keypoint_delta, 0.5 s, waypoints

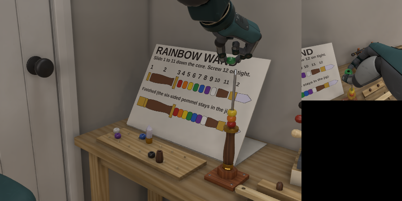R 177 133 717, -3 78 63, 100 0 4, 7, tips 17 32 124, 16 63 125, 7 44 67. Camera 434, 0 31 95, 100 0 0

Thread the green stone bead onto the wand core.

R510503492510501500496501499t500504499i501495499m500500501
